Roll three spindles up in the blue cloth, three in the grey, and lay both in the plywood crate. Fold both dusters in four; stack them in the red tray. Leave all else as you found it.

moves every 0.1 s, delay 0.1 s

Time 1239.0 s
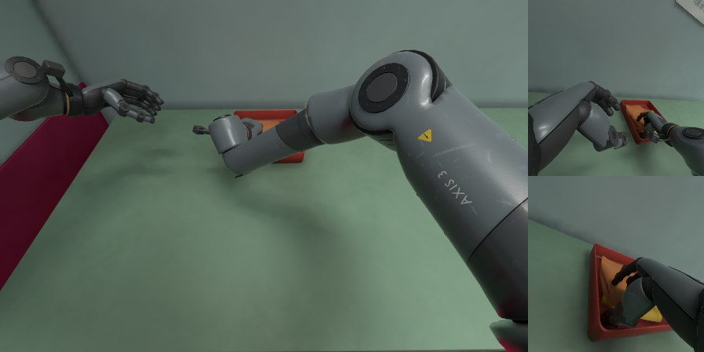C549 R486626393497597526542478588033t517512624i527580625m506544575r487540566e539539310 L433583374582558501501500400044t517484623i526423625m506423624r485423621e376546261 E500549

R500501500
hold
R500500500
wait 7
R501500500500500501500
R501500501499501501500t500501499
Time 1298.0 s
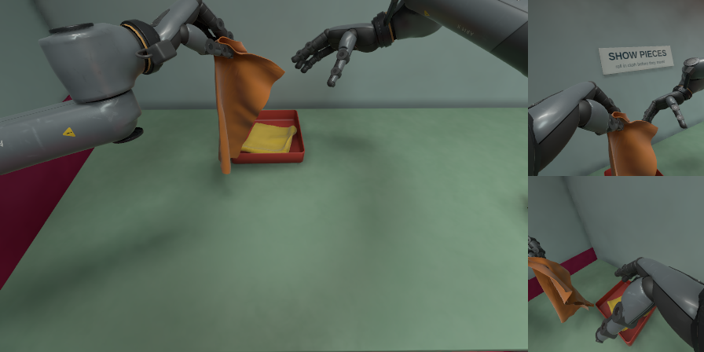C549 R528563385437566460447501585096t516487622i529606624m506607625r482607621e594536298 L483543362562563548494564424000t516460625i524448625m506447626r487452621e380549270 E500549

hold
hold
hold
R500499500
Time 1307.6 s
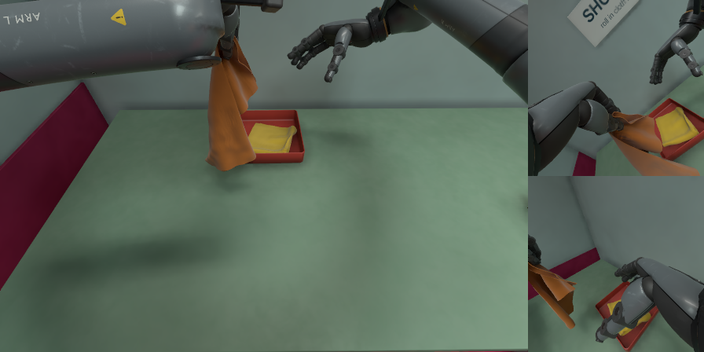C549 R526562387438566458444501583096t516490622i529604624m506606625r482606621e590538302 L484543362494594535493535406000t516460625i524447626m506447626r487452621e400527292 E500549

R473495488494497508500t500511500i499488500m500489500r501489500e498512502
R466495485493496509500t500504500i499490500m500489500r501489500e496516505
R463495484493496510500t500502500i500496500m500495500r500496500e495517505
R466496485494496509500i500497500m500495500r500496500e494516504 L500500500
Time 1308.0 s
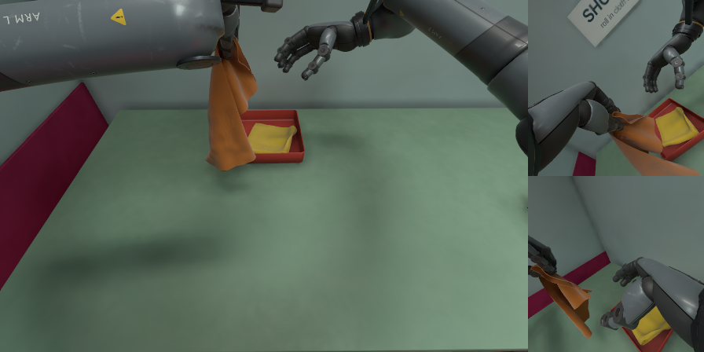C549 R515560382433555450440501580067t517507624i527589625m506591625r484590621e589543303 L484543362494594535493535406000t516460625i524447626m506447626r487452621e400527292 E500549

R470499486495497508500e496516502 Le501498500
R476501487496498505500e500515500
R483504488498499503500
R486506489
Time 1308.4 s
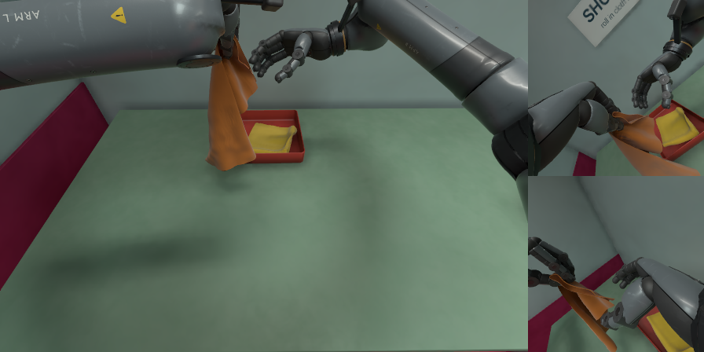C549 R502559376431544443436500577062t517507624i527586625m506586625r484587621e587549304 L484543362494594535493535406000t516460625i524447626m506447626r487452621e400527292 E500549

R488506490
R488507490
R489507490
R490506491
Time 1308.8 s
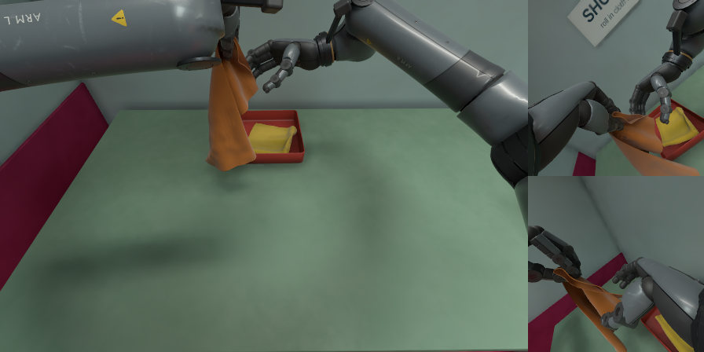C549 R496562371430543442436500577062t517507624i527586625m506586625r484587621e589552303 L484543362494594535493534406000t516460625i524447626m506447626r487452621e400527292 E500549

R492505493
R494504495
R496503497
R498501498
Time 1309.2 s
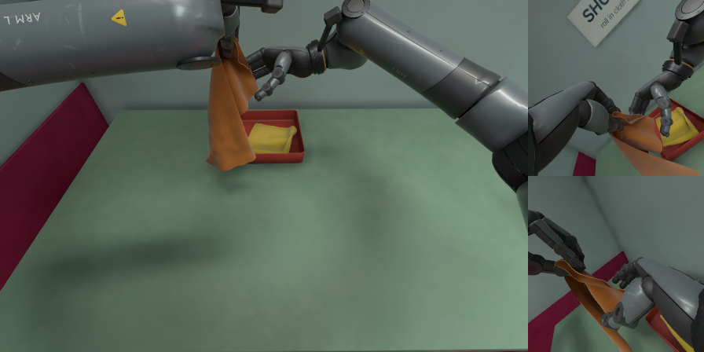C549 R492564368430543443436500577062t517507624i527586625m506586625r484587621e590553303 L484543362494594535493535406000t516460625i524447626m506447626r487452621e400527292 E500549

hold
hold
Rt500502500i500498500m500497500r500497500
Rt500504500i500496500m500495500r500495500
Rt500504500i500495500m500495500
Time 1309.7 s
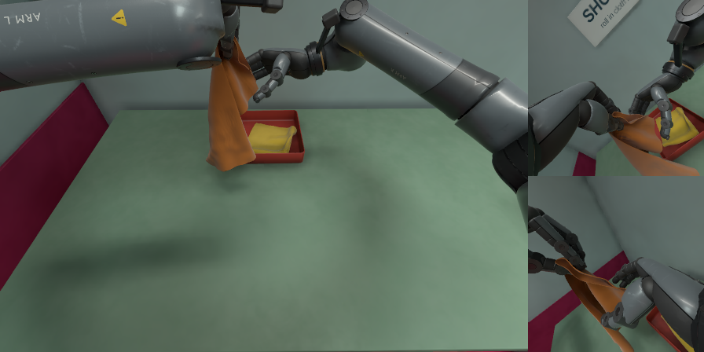C549 R492565368430543442436500577061t517508624i527585625m506585625r484586621e590553302 L484543362494594535493535406000t516460625i524447626m506447626r487452621e400527292 E500549

Rt500504500i500495500m500495500r500495500
Rt500504500i500495500m500495500r500495500
Rt500504500i500495500m500495500r500495500
Rt500504500i500495500m500494500r500495500
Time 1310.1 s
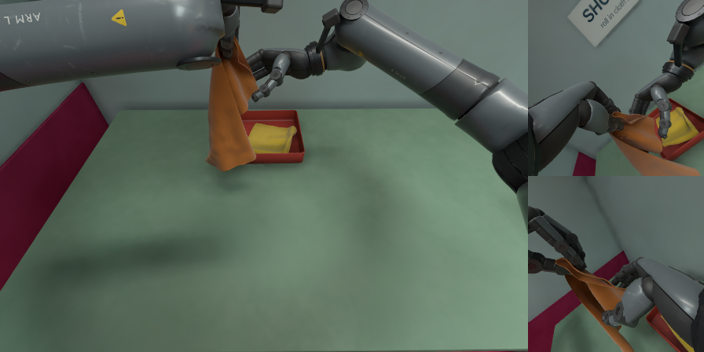C549 R492565368430543442436500577050t517512624i526579625m506579625r484580621e590553302 L484543362494594535493535406000t516460625i524447626m506447626r487452621e400527292 E500549

Rt500504500i500495500m500494500r500495500
Rt500504500i499495500m500494500r500495500
Rt500504500i499494500m500494500r500494500
Rt500505500i499494500m500494500r501494500
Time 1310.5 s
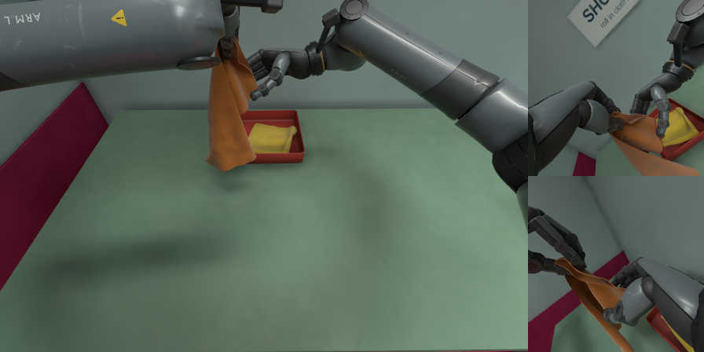C549 R492565368430543442436500577038t517517624i526573625m506571625r485573621e590553302 L484543362494594535493535406000t516460625i524447626m506447626r487452621e400527292 E500549

Rt500505500i499494500m500494500r501494500
Rt500505500i499494500m500494500r501494500
Rt500505500i499494500m500494500r501494500
Rt500505500i499494500m500494500r501494500
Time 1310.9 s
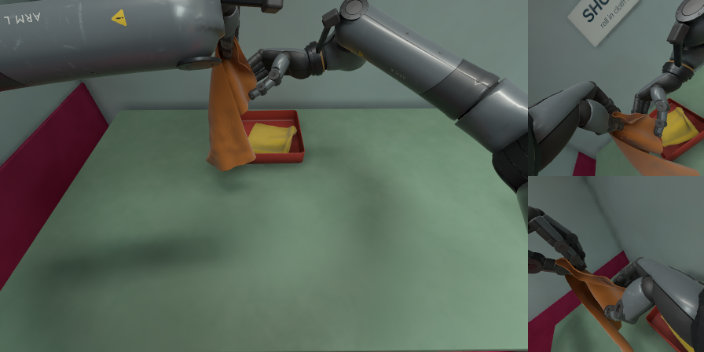C549 R492565368430543442436500577025t517523624i525565625m506564625r486566621e590553302 L484543362494594535493535406000t516460625i524447626m506447626r487452621e400527292 E500549

Rt500505500i499494500m500494500r501494500
Rt500505500i499494500m500494500r501494500
Rt500506500i499493500m500494500r501494500
Rt500506500i499493500m500494500r501494499
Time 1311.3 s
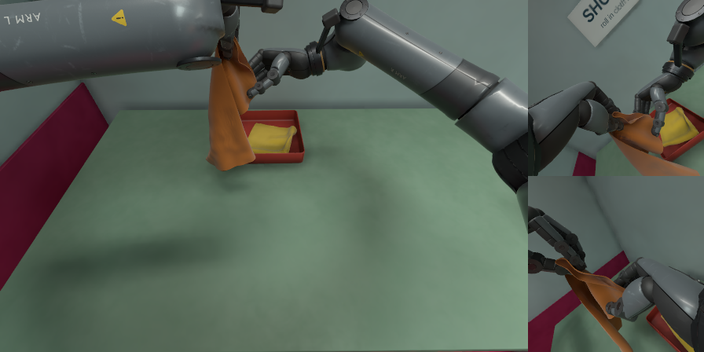C549 R492565368430543442436500577012t517529624i524558625m506556625r486558621e590553302 L484543362494594535493535406000t516460625i524447626m506447626r487452621e400527292 E500549

Rt500506500i499493499m500494499r501494499
Rt500506499i499493498m500495499r501494500
Rt500506500
Rt500504499i500498499m500499499r500497500
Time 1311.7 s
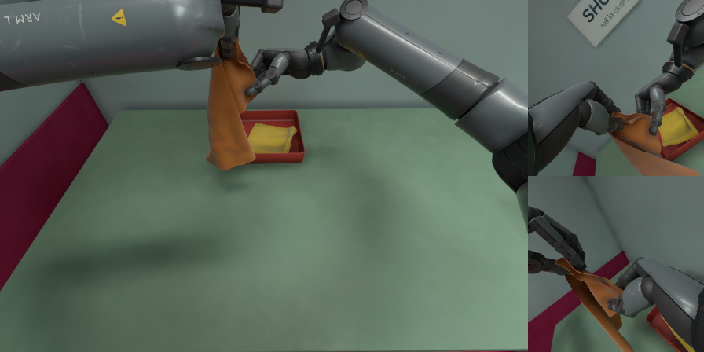C549 R492565368430543442436500577000t517534624i524551625m506550625r487551621e590553302 L484543362494594535493535406000t516460625i524447626m506447626r487452621e400527292 E500549

Rt501510497i499494498m500496498
Rt502518494i499489496m500493497
Rt502523491i499486494m500492496
Rm500492496
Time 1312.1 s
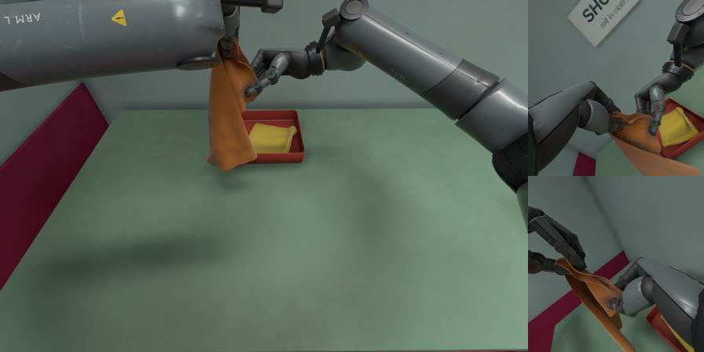C549 R492565368430543442436500577000t517535624i524550625m506550625r487548621e590553302 L484543362494594535493535406000t516460625i524447626m506447626r487452621e400527292 E500549

hold
hold
hold
hold
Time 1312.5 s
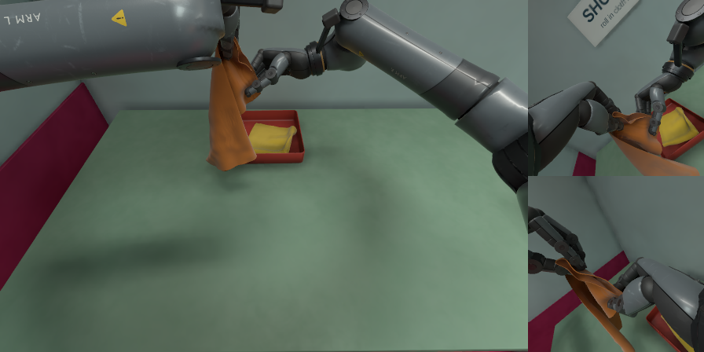C549 R492565368430543442436500577000t516535624i524551625m506550625r487548621e590553302 L484543362494594535493535406000t516460625i524447626m506447626r487452621e400527292 E500549

hold
hold
hold
hold
hold
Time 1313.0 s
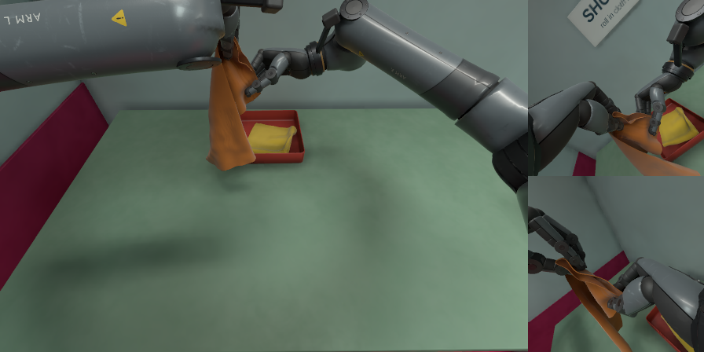C549 R492565368430543442436500577000t516535624i524551625m506550625r487548621e590553302 L484543362494594535493535406000t516460625i524447626m506447626r487452621e400527292 E500549

hold
hold
hold
hold
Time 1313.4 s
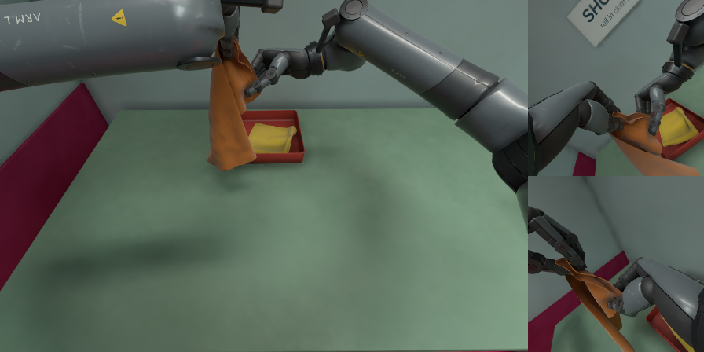C549 R492565368430543442436500577000t516535624i524551625m506550625r487548621e590553302 L484543362494594535493535406000t516460625i524447626m506447626r487452621e400527292 E500549

hold
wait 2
R501499500500501499500 L500499500500500499500
R503499499501502497500 L500499500499500498500
R505497499502503495500 L500500500498500495500
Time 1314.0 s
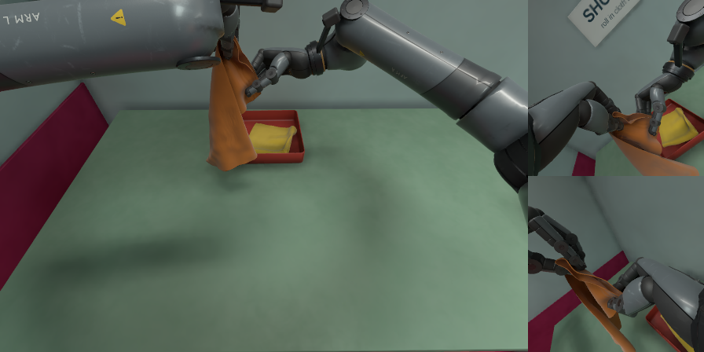C549 R492565368430543443437500578000t516535624i524551625m506550625r487548621e590553302 L484543362495594535493534406000t516460625i524447626m506447626r487452621e400527292 E500549

R507496499503504493500 L500500500497500492500
R509495498504506490500t503522492 L499499501496501490500
R510494498504507489500 L499499501496501489500
R510494498504507489500 L500500501496501489500
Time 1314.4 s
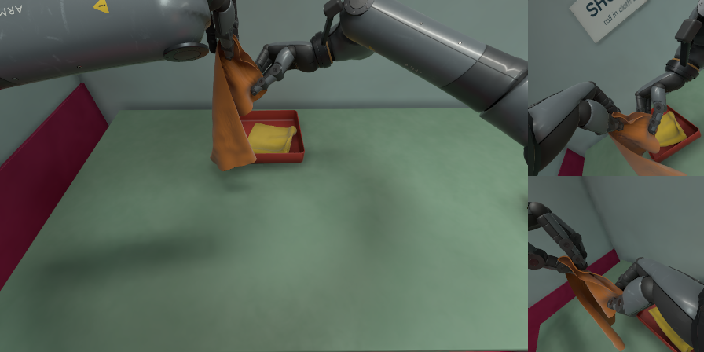C549 R495563368432555451443504582000t516535624i524551625m506550625r487548621e594547300 L485543363507595530496530405000t516460625i524447626m506447626r487452621e398529290 E500549

R511493498505507489500 L500500501496501489500
R511492498505507489500e508474491 L500500501496501488500
R510492497504506489500 L500499501496501488500
R510491497504506488500 L500499501496501488500
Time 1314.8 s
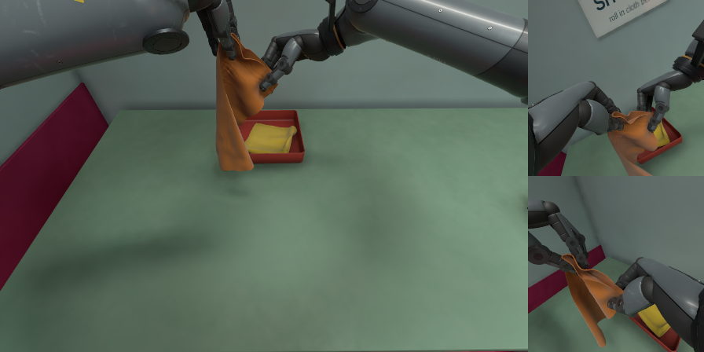C549 R500561367437568462453507588000t516535624i524551625m506550625r487548621e599537296 L485543363524594524500525403000t516460625i524447626m506447626r487452621e395531288 E500549

R509490497504507488500 L500500501496501488500
R509490498505507489500 L500501501496501489500
R509490497505507489500 L500501501496501489500
R508489497504507488500 L500500501496502488500
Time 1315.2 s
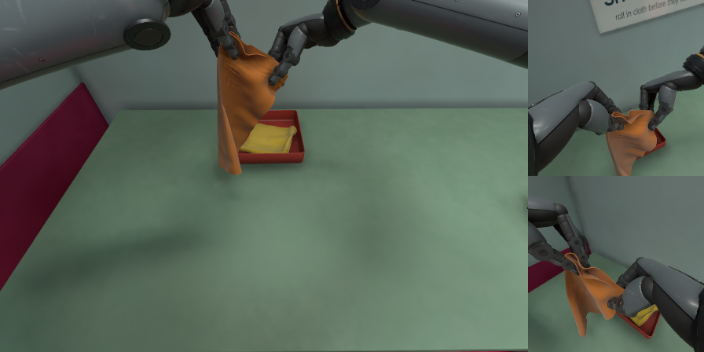C549 R505557367447580473464507593000t516535624i524550625m506550625r487548621e601529292 L486543363541590518502518402000t516460625i524447626m506447626r487452621e392534286 E500549

R507489497504507488500 L500500501496502488500
R506489497504506489500 L499501502495501489500e494504494
R505489497505506489500 L500501502495501489500
R505489497505507488500 L501501501496501489500
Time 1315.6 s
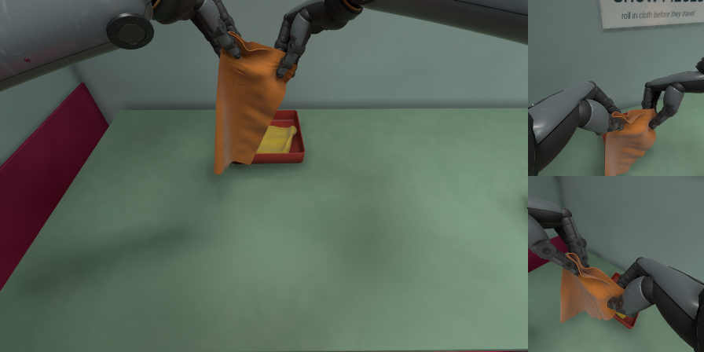C549 R508552366459590483475507597000t516535624i524550625m506550625r487548621e601522289 L487543364556582510502511401000t516460625i524447626m506447626r487452621e389537283 E500549

R505489497504507488500 L500501501496501488500
R503489497504506489500 L500500501496501488500
R502490498504506489500 L500501501496501489500
R502492498504506490500 L500501501496501490500
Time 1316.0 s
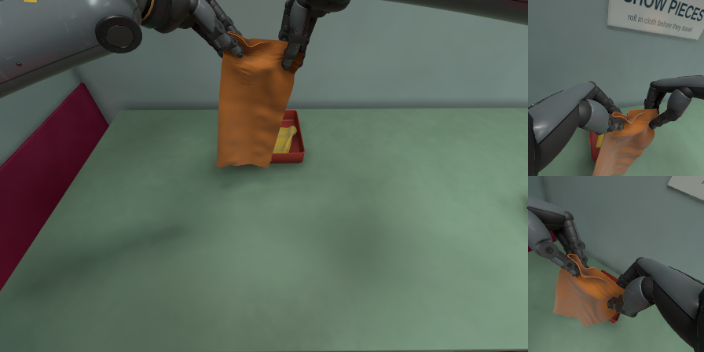C549 R510548365474596493486503599000t516535624i524550625m506550625r487548621e599517288 L488543364570571505502505400000t516460625i524447626m506447626r487452621e387540281 E500549

R501493498503505491500 L500501501497501491500
R501495498502504494500e492490500 L500501500498500494500
R501497499502502496500 L500500500498500496500
R501498499501501498500
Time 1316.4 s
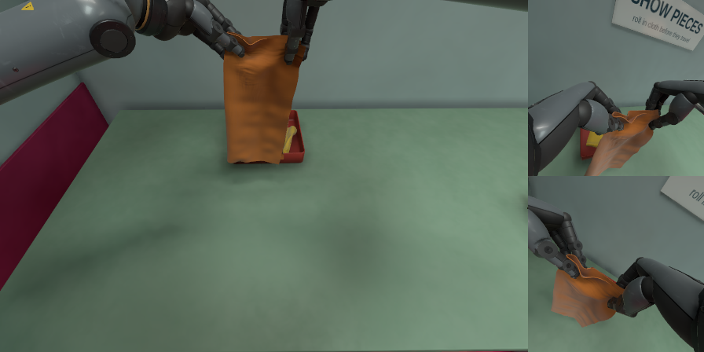C549 R511545364485599499494500600000t516535624i524550625m506550625r487548621e595512289 L488544364578563501501500400000t516460625i524447626m506447626r487452621e386542280 E500549

hold
R500499500
hold
hold
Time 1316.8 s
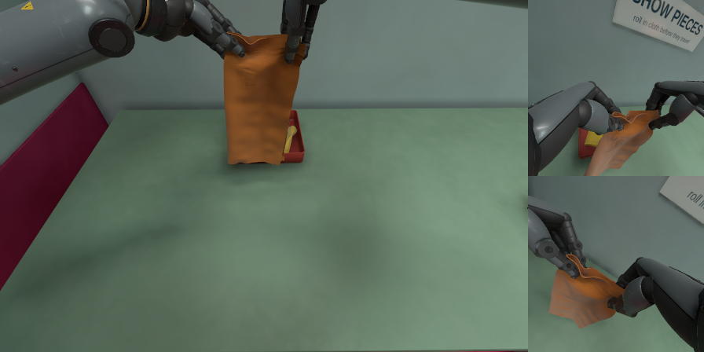C549 R511545364486599499494500600000t516535624i524550625m506550625r487548621e594512288 L488544364579562500501499400000t516460625i524447626m506447626r487452621e386542280 E500549

hold
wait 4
L500500500
R501500502 L500500502
R501501506 L501501505e502499503
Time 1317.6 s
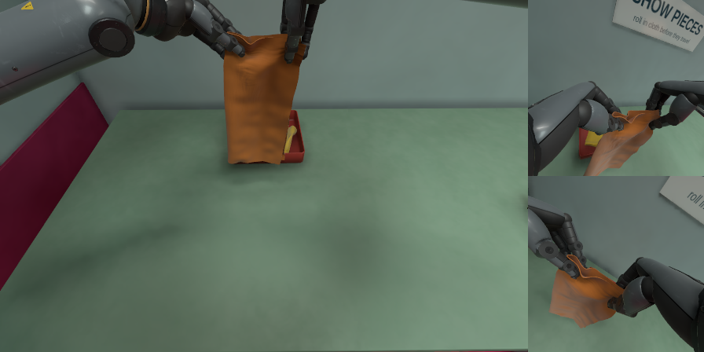C549 R511545364486599499494500600000t516535624i524550625m506550625r487548621e594512289 L488544364579562501501500400000t516460625i524447626m506447626r487452621e386542280 E500549

R502502511 L501502511e504500506
R502502515 L501503516e506500508
R502503519 L502504519e509505512
R503502522 L502503521e510506513
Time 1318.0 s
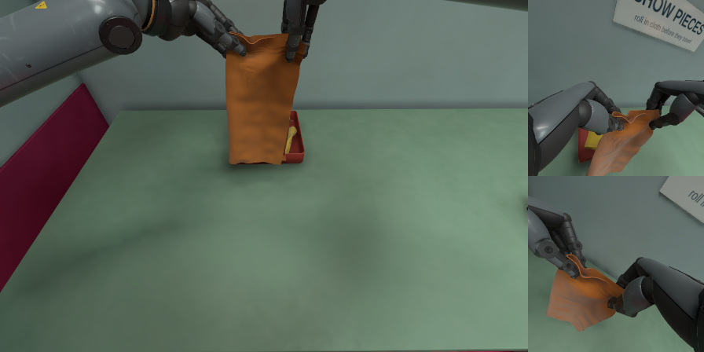C549 R512546369486599499494500600000t516535624i524550625m506550625r487548621e593512290 L488545369579562500501499400000t516460625i524448626m506447626r487452621e388542283 E500549

R503502523 L502504523e511503513
R503503523 L501504523
R503502522501501500500 L501503522501500500500
R503502522 L501504522
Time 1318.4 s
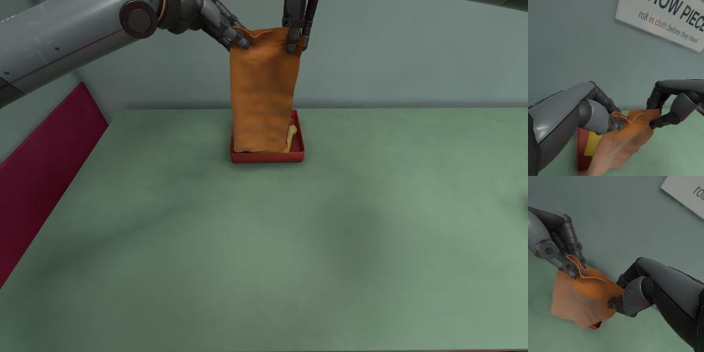C549 R513546379486599499494500600000t516535624i524550625m506550625r487548621e589514294 L489545378579562500501499400000t516460625i524448626m506447626r487452621e393544288 E500549

R504504520 L501505520
R503507518 L501508518
R503511513 L501512513
R502514508e499503503 L500515508
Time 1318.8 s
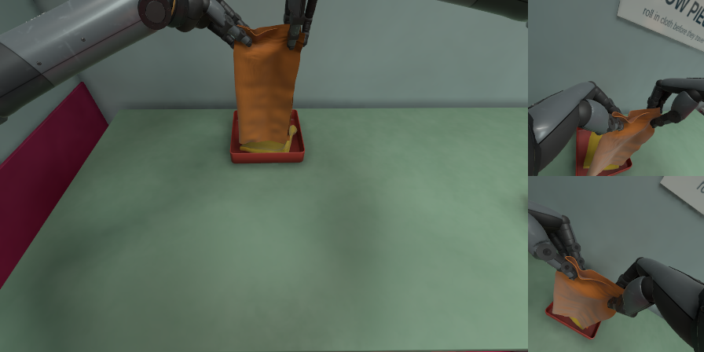C549 R514548387486599499495500600000t516535624i524550625m506550625r487548621e585516298 L490548387578562500500500400000t516460625i524447626m506447626r487452621e398546293 E500549

R501516504 L499516504
R501515501 L499515501
R501513500 L499513500
R501508500 L499508500
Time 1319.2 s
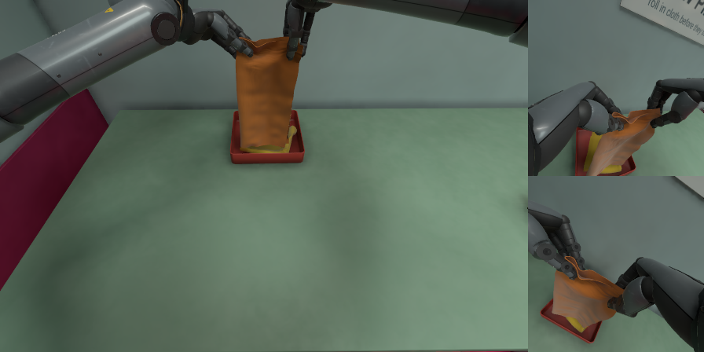C549 R514555390486599500495500600000t516535624i524550625m506550625r487548621e585519299 L491555390578562501501500400000t516460625i524447626m506447626r487452621e399549294 E500549

L499503499
L499501499
hold
hold
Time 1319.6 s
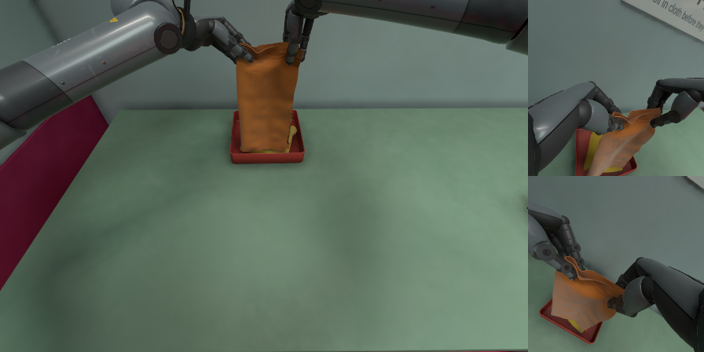C549 R514557390486599500495500600000t516535624i524550625m506550625r487548621e585520299 L491558390579562501501500400000t516460625i524447626m506447626r487452621e399550294 E500549

R501500499
hold
hold
hold
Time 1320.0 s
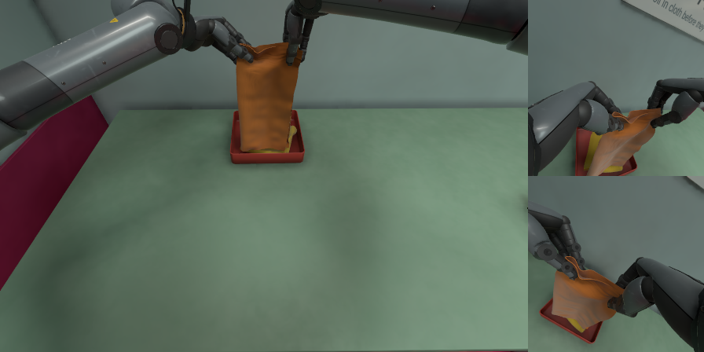C549 R514558390486599500495500600000t516535624i524550625m506550625r487548621e585520299 L491558390578562501501500400000t516460625i524447626m506447626r487452621e399550294 E500549

hold
hold
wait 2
R501500500500501500500 L499500500
R501502500499502500500 L499502502500501500500
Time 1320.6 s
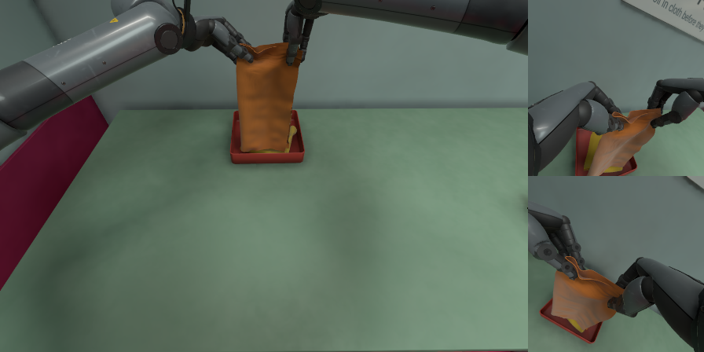C549 R514558390486599500495500600000t516535624i524550625m506550625r487548621e585520299 L491558390578562501501500400000t516460625i524447626m506447626r487452621e399550294 E500549

R500505501499502500500 L499505504500502500500
R500507503500503500500 L500506507500503500500
R500507505501503500500 L500508509501503501500
R501508507501503500500 L500508510501503501500
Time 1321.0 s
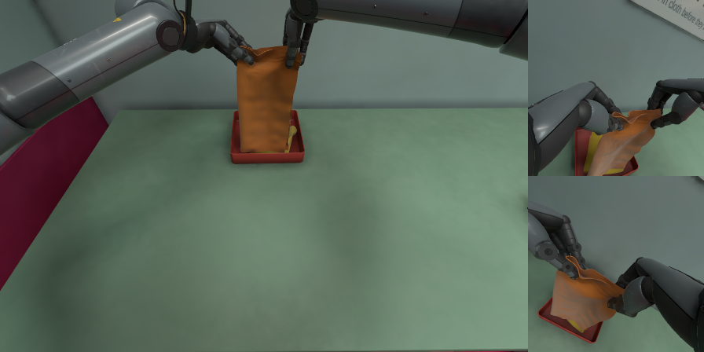C549 R514560391486599500499500600000t516535624i524550625m506550625r487548621e584520300 L491560392578562498497500400000t516460625i524447626m506447626r487452621e400551295 E500549

R501508508 L500508511501502500500
R501508510502501500500 L500508511502501500500
R501508511 L499508512502500500500
R501508511502500500500 L500508511502500500500
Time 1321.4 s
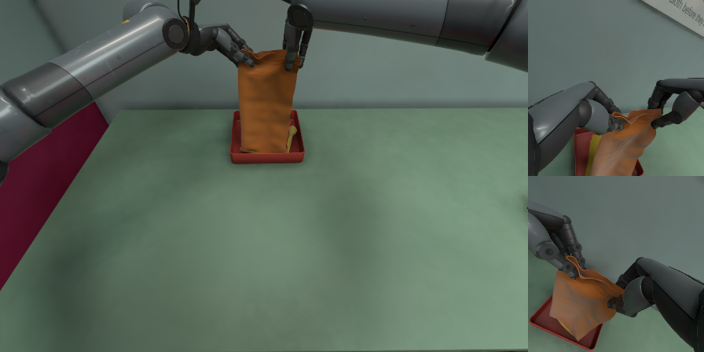C549 R515564395486599502501498600000t516535624i524550625m506550625r487548621e583522301 L491564397578562497494503400000t516460625i524447626m506447626r487452621e404553298 E500549

R501508510503500500500 L500508511502500500500
R501509510 L500509511502499500500
R501509510502500500500 L500509510502499500500
R501509510503500500500e497503502 L500509510502500500500
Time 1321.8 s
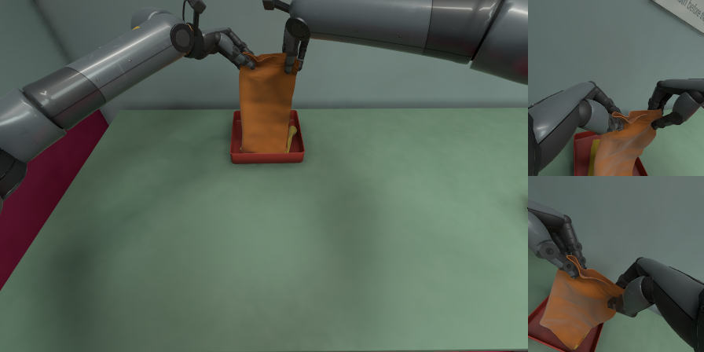C549 R515567400486599505501495600000t516535624i524550625m506550625r487548621e581525303 L491567402578562499494506400000t516460625i524447626m506447626r487452621e407555300 E500549

R500508509 L499508509502500500500
R501506507502500500500 L500507508502500500500
R501504505 L500505505
R501502503 L500502503
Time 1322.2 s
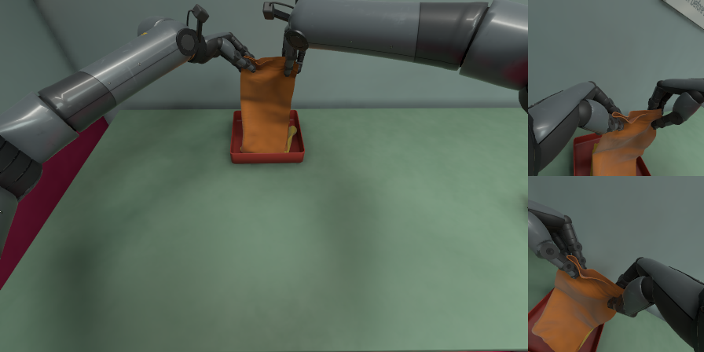C549 R515571404487599508501492600000t516535624i524550625m506550625r487548621e579527304 L491571406578562500494508400000t516460625i524448626m506447626r487452621e410557301 E500549

R500501501
L499500500
hold
hold
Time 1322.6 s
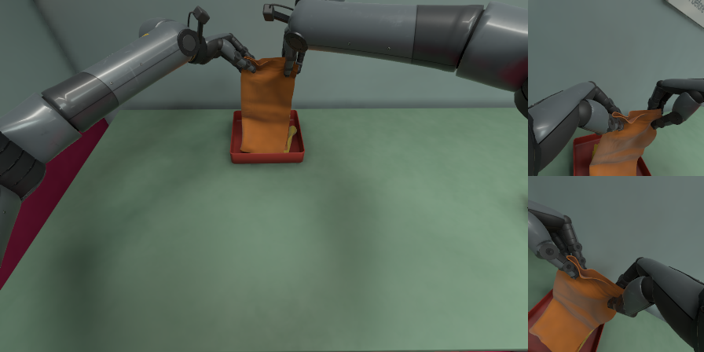C549 R515571405486599508501492600000t516535624i524550625m506550625r487548621e578527305 L491571406578562500494508401000t516460625i524448626m506447626r487452621e411558302 E500549

hold
L500499500501500500500
hold
hold
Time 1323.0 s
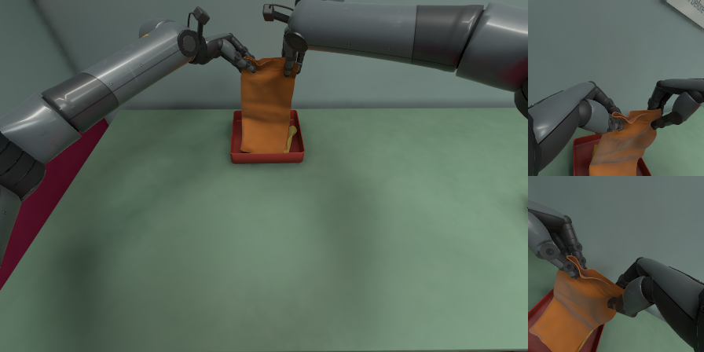C549 R515571405486599508501492600000t516535624i524550625m506550625r487548621e579527305 L491571407578562501494509401000t516460625i524448626m506447626r487452621e411558302 E500549

Le505515500
Le510527500
L499501500e513529500
Le516527500
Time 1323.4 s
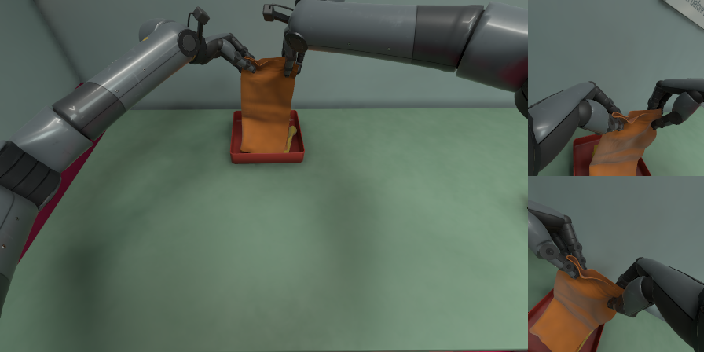C549 R515571405486599508501492600000t516535624i524550625m506550625r487548621e579527305 L491571406578562501494509401000t516460625i524448626m506447626r487452621e413564302 E500549

L499500500e519526500
L499500500e521524500
L499500500e524523499
Le526520499
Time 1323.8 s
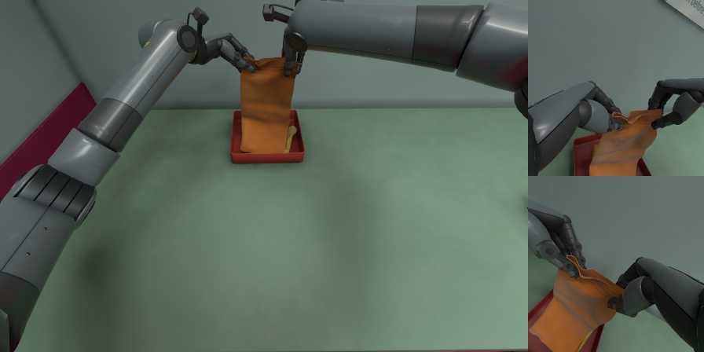C549 R515571405486599508501492600000t516535624i524550625m506550625r487548621e579527305 L491571407578562501494509401000t516460625i524448626m506447626r487452621e421575302 E500549

L499501500e528517500
L499501500e527514500
R501501501 L499502501e517507500
R502502502501500500500 L500502503e507500501
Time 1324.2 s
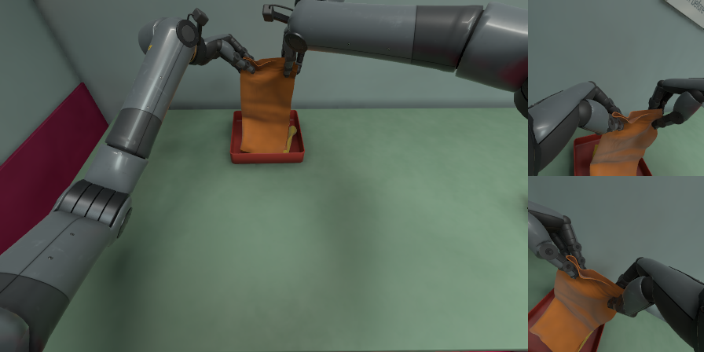C549 R515572405486599508501492600000t516535624i524550625m506550625r487548621e578527305 L491572406578562501494509401000t516460625i524448626m506447626r487452621e433583301 E500549

R502505504501501500500 L500504505
R502507506501502500500 L500507507501501501500
R502510508501502500500 L501508510502501501500
R503511509501502500500 L502510511502501501500
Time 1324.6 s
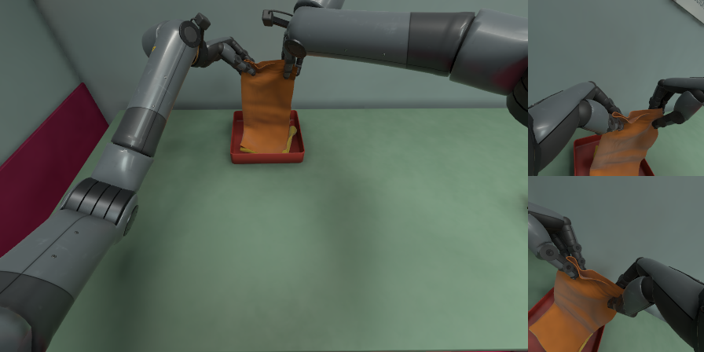C549 R515574407486599510503491600000t516535624i524550625m506550625r487548621e578529305 L492574409578563500493510401000t516460625i524448626m506447626r487452621e435582302 E500549

R502511509502502500500 L502510511502502501500
R502511509502502500500 L502510511
R502511509502502500500 L501510511501501501500
R502511510 L502510511501501501500
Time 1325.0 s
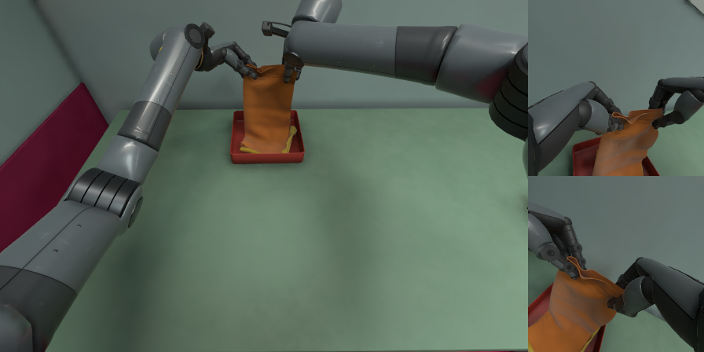C549 R516579411487598512506489599000t516535624i524550625m506550625r487548621e576532307 L493579414577563500490511401000t516460625i524448626m506447626r487452621e438579304 E500549

R502512509501501500500 L502511510502501500500
R502512509501501500500 L501512510
R501512509501501500500 L501512509
R501512508 L501512509
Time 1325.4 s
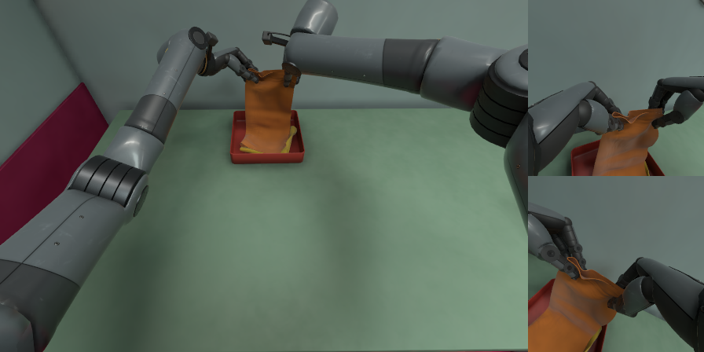C549 R516584415487598513507487599000t516535624i524550625m506550625r487548621e573535308 L493585418577564500489513401000t516460625i524448626m506447626r487452621e441574306 E500549

R501513508501500500500 L501512509
R502513508 L501512509501500500500
R501512507 L502512508
R501510506501500500500e493504502 L502510506e515465506
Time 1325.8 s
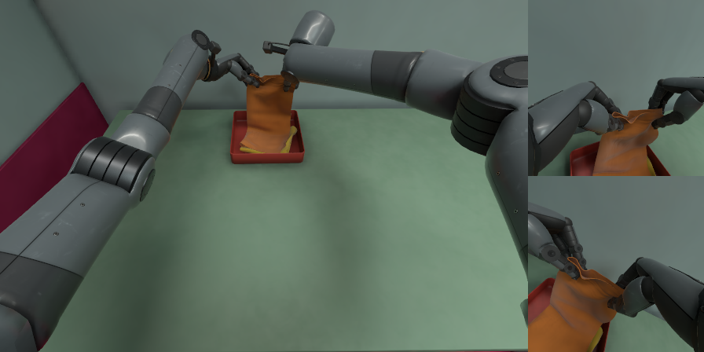C549 R517590419487598514507487599000t516535624i524550625m506550625r487548621e569539310 L494590422577563500489514402000t516460625i524448626m506447626r487452621e445567309 E500549

R500507504 L502505503501500500500e507474503
R500502503 L500502501501499501500e500490503
R500501501 L498502500e498498501
Le499498501
